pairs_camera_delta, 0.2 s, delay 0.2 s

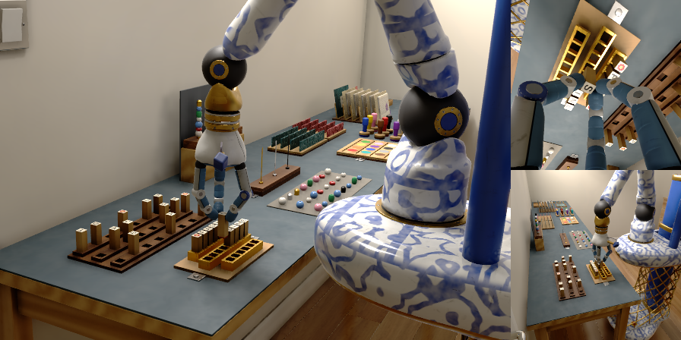R -65 72 1132, -6 96 28, -89 -18 43, 10, tips 0 -23 147, 7 4 146, -7 4 146. Base. Camera 482, 4 -96 -28

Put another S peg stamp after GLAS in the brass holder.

position x=+1 y=+14 z=+9 rotation rx=+0.0 ry=+0.0 rz=+0.1 grip=-10 thumb thumb_x=+0 thumb_y=+3 thumb_z=-1 index index_x=-1 index_y=-1 index_z=-1 middle middle_x=+1 middle_y=-1 middle_z=-1 | base forward=+0 left=+0 turn_left=+0.0
